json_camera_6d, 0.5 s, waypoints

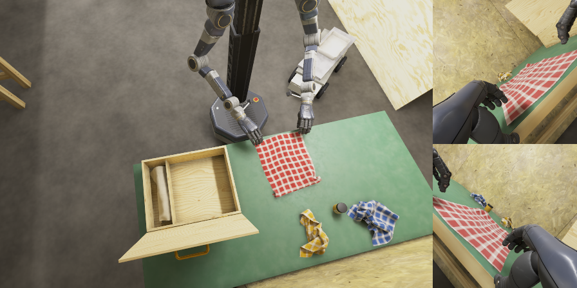R 219 -30 1292, 35 75 56, 48 37 -80, 54, tips 11 17 124, 21 86 126, 4 86 125, -12 87 122, -28 89 109. L 472 -85 1322, -8 85 52, 11 -51 85, 58, tips 15 -11 124, 21 -83 125, 4 -84 125, -13 -85 122, -27 -83 111. Base. Camera 2060, 0 -39 -92
{"right": {"position": [0.219, -0.030, 1.292], "rotation": [0.806, -0.545, 0.231, 0.478, 0.369, -0.797], "gripper": 0.054, "thumb": [0.011, 0.017, 0.124], "index": [0.021, 0.086, 0.126], "middle": [0.004, 0.086, 0.125], "ring": [-0.012, 0.087, 0.122], "little": [-0.028, 0.089, 0.109]}, "left": {"position": [0.472, -0.085, 1.322], "rotation": [-0.991, -0.122, 0.056, 0.111, -0.509, 0.854], "gripper": 0.058, "thumb": [0.015, -0.011, 0.124], "index": [0.021, -0.083, 0.125], "middle": [0.004, -0.084, 0.125], "ring": [-0.013, -0.085, 0.122], "little": [-0.027, -0.083, 0.111]}, "base": [0.000, 0.000, 0.000]}

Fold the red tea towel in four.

{"right": {"position": [0.220, -0.021, 1.314], "rotation": [0.806, -0.546, 0.229, 0.479, 0.374, -0.794], "gripper": 0.074, "thumb": [0.020, -0.004, 0.124], "index": [0.021, 0.086, 0.125], "middle": [0.004, 0.087, 0.125], "ring": [-0.012, 0.087, 0.122], "little": [-0.028, 0.089, 0.109]}, "left": {"position": [0.471, -0.079, 1.337], "rotation": [-0.991, -0.122, 0.056, 0.111, -0.511, 0.852], "gripper": 0.059, "thumb": [0.015, -0.010, 0.124], "index": [0.021, -0.083, 0.125], "middle": [0.004, -0.084, 0.125], "ring": [-0.013, -0.085, 0.122], "little": [-0.028, -0.087, 0.109]}, "base": [0.000, 0.000, 0.000]}
